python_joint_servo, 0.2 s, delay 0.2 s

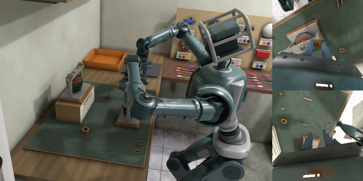R joints 126 34 -119 101 -62 79 113, 448 -148 155, 1 0 -100, -83 -56 -1, 34. L joints 99 37 -82 105 -79 101 -140, 428 133 160, 0 0 -100, 49 87 0, 27. Torso joints 285. Base. Camera 134 1255 825, 20 -86 -46, -96 -27 8
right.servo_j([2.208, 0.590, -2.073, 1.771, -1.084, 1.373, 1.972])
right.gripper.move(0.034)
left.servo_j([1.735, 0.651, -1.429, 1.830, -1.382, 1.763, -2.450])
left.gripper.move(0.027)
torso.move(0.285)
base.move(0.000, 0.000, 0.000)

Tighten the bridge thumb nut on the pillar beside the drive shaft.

left.servo_j([1.748, 0.645, -1.426, 1.822, -1.373, 1.780, -2.450])
left.gripper.move(0.042)
